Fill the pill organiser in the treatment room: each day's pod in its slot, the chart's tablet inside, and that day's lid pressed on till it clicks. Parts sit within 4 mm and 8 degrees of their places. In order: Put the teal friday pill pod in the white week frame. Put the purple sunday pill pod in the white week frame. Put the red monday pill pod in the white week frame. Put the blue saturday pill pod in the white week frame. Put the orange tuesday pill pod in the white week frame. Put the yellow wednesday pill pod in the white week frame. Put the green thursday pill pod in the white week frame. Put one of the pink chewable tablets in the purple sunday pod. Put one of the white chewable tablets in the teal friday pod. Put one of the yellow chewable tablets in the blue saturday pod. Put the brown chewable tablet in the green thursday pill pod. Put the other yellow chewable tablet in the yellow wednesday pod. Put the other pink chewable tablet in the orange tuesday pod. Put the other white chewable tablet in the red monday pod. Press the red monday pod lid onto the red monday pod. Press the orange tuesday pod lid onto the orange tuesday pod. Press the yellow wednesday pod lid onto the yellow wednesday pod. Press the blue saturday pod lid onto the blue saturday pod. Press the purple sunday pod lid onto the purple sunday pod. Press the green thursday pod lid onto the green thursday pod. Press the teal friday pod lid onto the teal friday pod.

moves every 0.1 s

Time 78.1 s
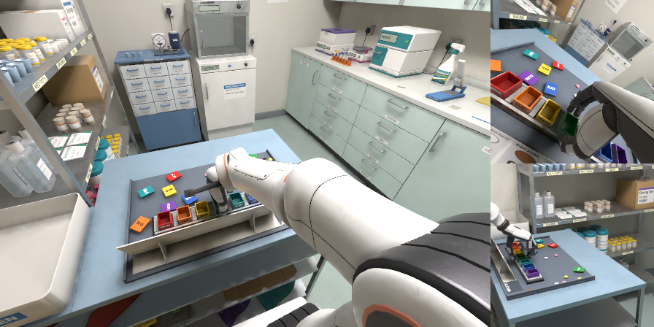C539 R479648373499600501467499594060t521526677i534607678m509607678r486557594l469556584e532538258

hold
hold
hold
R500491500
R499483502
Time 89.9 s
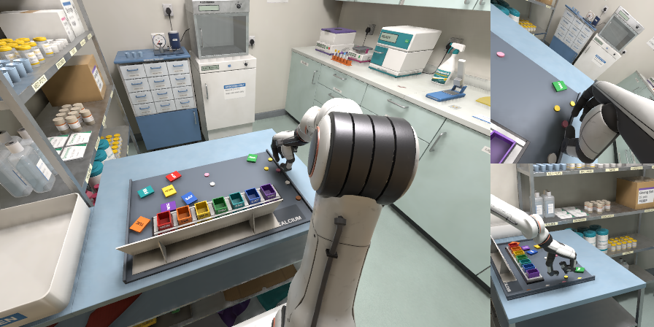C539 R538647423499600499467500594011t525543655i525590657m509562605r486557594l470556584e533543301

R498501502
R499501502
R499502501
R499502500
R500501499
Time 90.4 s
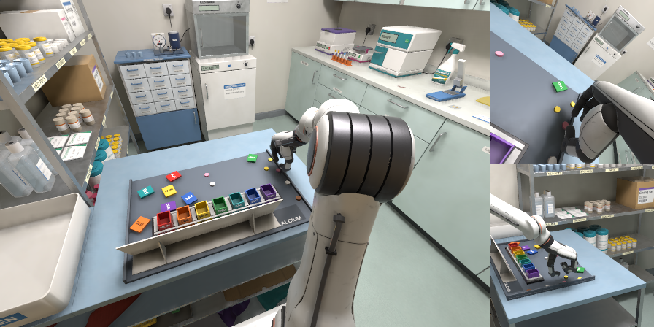C539 R538648424499600499467500594011t525543655i525590657m509562605r486557594l470556584e534543302

hold
hold
R499511503500500499500
R498522506
R498524504
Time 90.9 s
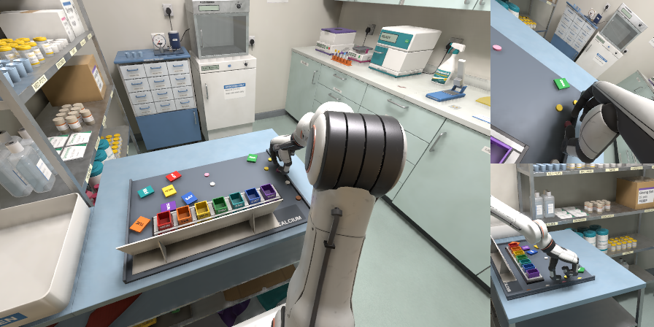C539 R537654425500600499467501594011t525543655i525590657m509562605r486557594l470556584e534544305

R499517500
R500509499
R500503499
hold
Rt500502500i500497500
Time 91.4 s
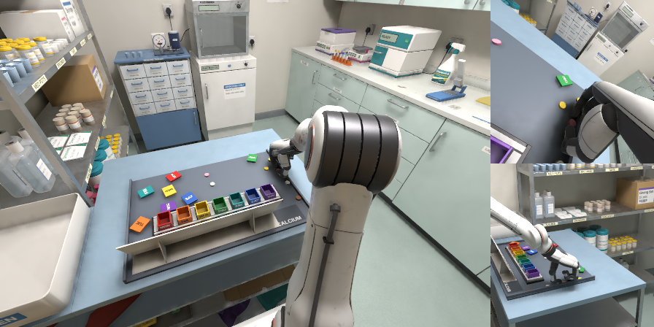C539 R537659425500600499466501594011t525543655i525590657m509562605r486557594l470556584e534545307

Rt499505500i500494500
hold
Rt500504500i501494500
Rt500503500i501494500
Ri501494500
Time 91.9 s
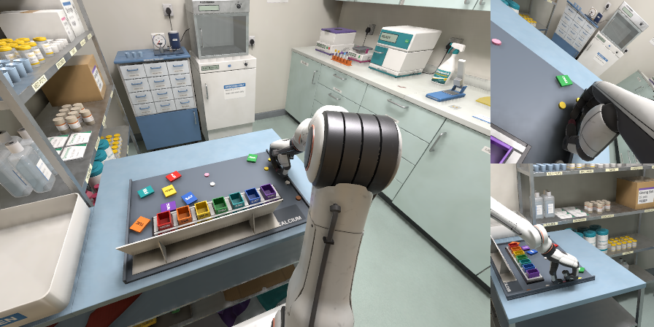C539 R537659426500600499467501594003t524548655i526583658m509562605r486557594l470556584e534545307

Rt500499499i500498498
Rt500501498i500497497m500500497r500500497l501500497
Rt501502498m500500495r500500496
Rt501505498i500496499r500500496l501501496
Rt501504499i501497500m500500495r500500496l501501496
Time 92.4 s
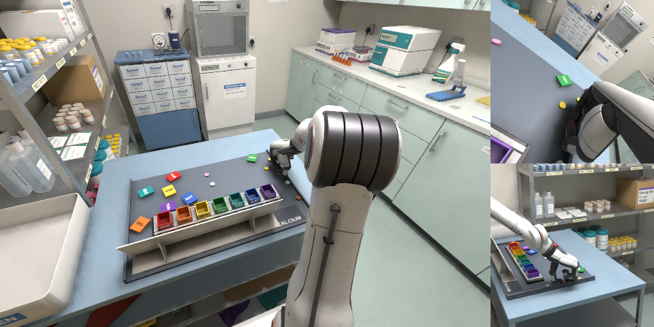C539 R537659425500600499467501594003t524547655i526582657m509562600r486557590l470556581e534545307

Rm500500496r500501496l500501497
hold
R500499498
R498497493
R495493487
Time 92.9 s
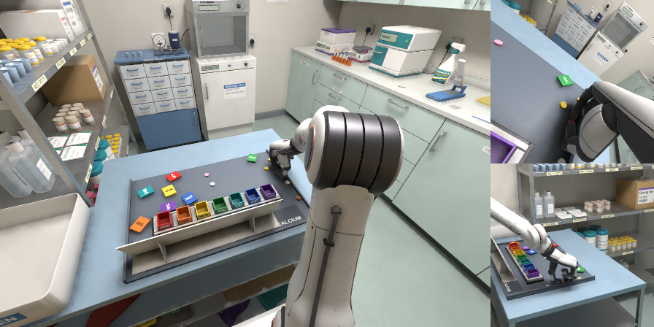C539 R536658423500600499467501594003t524547655i526582658m509562597r486558586l470557578e534545306

R491488479
R488484471
R486481465
R484480461
R484481459
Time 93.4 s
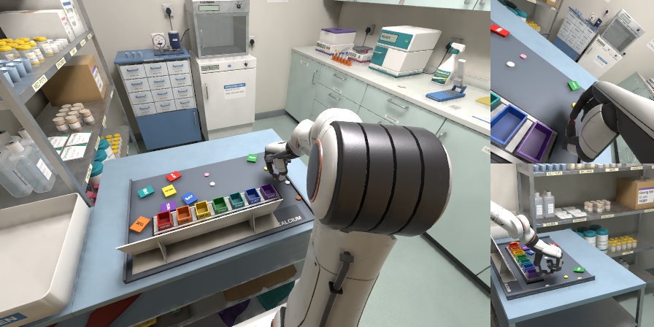C539 R529649407500600501467500594003t524547655i526582658m509562597r486558586l470557578e530539288

R484483460
R485487463i500496498m500501499r500501499l500500499
R487494468t500504498r499501498
R491503477m500501498l501501498
R495510486l501501499
